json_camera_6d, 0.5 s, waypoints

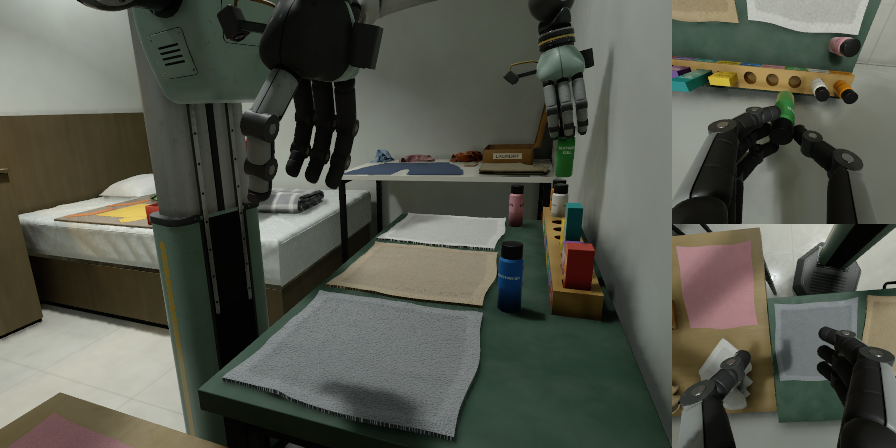R -41 -46 387, -18 92 35, 40 -25 88, 78, tips 0 -49 145, 23 47 147, 0 47 147, -23 47 147. L 435 -179 800, 20 97 14, 41 -21 89, 22, tips 0 18 144, 23 -13 145, 0 -22 147, -23 -12 145. Base. Camera 1121, -5 -97 -25
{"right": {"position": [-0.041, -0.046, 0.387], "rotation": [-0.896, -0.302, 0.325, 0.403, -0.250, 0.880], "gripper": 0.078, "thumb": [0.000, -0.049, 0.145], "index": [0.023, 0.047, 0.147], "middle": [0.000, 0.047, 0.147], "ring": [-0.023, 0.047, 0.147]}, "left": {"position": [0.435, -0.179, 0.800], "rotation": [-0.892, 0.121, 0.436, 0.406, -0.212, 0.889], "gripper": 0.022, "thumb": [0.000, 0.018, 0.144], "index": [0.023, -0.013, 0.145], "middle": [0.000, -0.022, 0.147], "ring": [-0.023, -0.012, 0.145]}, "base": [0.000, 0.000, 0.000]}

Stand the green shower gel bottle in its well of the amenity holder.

{"right": {"position": [-0.041, -0.046, 0.387], "rotation": [-0.896, -0.302, 0.325, 0.403, -0.249, 0.881], "gripper": 0.079, "thumb": [0.000, -0.050, 0.145], "index": [0.023, 0.047, 0.147], "middle": [0.000, 0.047, 0.147], "ring": [-0.023, 0.047, 0.147]}, "left": {"position": [0.449, -0.123, 0.833], "rotation": [-0.893, 0.122, 0.434, 0.402, -0.217, 0.890], "gripper": 0.007, "thumb": [0.000, 0.012, 0.142], "index": [0.023, -0.013, 0.145], "middle": [0.000, -0.011, 0.144], "ring": [-0.023, -0.013, 0.145]}, "base": [0.000, 0.000, 0.000]}
